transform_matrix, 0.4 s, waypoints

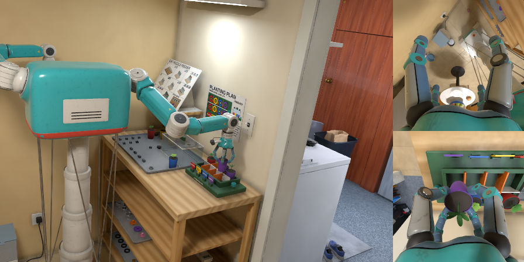R -272 -663 160, -1 1 -100, 72 -69 -1, 46, tips 0 -30 123, 30 0 123, 0 30 123, -30 0 123. L 414 51 365, 0 0 -100, 0 -100 0, 126, tips 0 73 123, 73 0 123, 0 -73 123, -73 0 123. Base. Camera -1573 418 872, 78 -54 -32, -53 -84 12
right matrix: 0.693 0.720 -0.009 -0.272 0.721 -0.693 0.011 -0.663 0.002 -0.014 -1.000 0.160; gripper: 0.046; thumb: 0.000 -0.030 0.123; index: 0.030 0.000 0.123; middle: 0.000 0.030 0.123; ring: -0.030 0.000 0.123
left matrix: 1.000 0.001 -0.003 0.414 0.001 -1.000 -0.001 0.051 -0.003 0.001 -1.000 0.365; gripper: 0.126; thumb: 0.000 0.073 0.123; index: 0.073 0.000 0.123; middle: 0.000 -0.073 0.123; ring: -0.073 0.000 0.123
base: 0.000 0.000 0.000

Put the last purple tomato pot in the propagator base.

right matrix: 0.692 0.722 -0.015 -0.279 0.722 -0.692 0.007 -0.666 -0.005 -0.016 -1.000 0.154; gripper: 0.031; thumb: 0.000 -0.020 0.120; index: 0.016 0.000 0.119; middle: 0.000 0.015 0.119; ring: -0.017 0.000 0.119
left matrix: 1.000 0.001 -0.004 0.415 0.001 -1.000 -0.001 0.051 -0.004 0.001 -1.000 0.365
